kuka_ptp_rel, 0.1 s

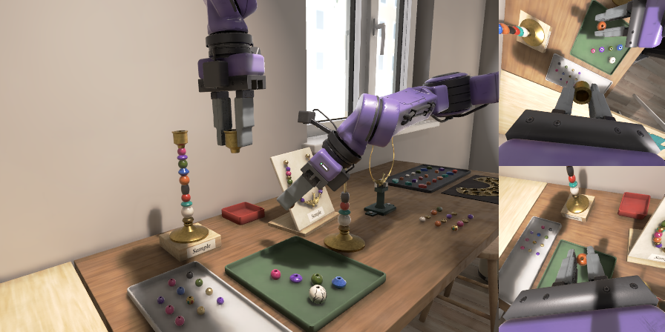R joints 82 5 86 93 -117 -85 -77, 536 141 135, 67 24 -71, 33 -94 0, 22. L joints 148 21 18 87 -6 -82 137, 550 263 267, 0 0 -100, -99 -12 0, 30. Torso joints 760. Base. Camera 192 621 332, 66 -72 -22, -74 -67 -5

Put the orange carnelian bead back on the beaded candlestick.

R: PTP_REL {A1 1.76, A2 1.42, A3 1.55, A4 2.50, A5 3.63, A6 -4.27, A7 3.01}
R: GRIP(17.9)
L: PTP_REL {A1 0.05, A2 0.00, A3 0.02, A4 -0.08, A5 0.10, A6 -0.17, A7 0.02}
L: GRIP(0.0)
SET_torso({t1 -1.0})
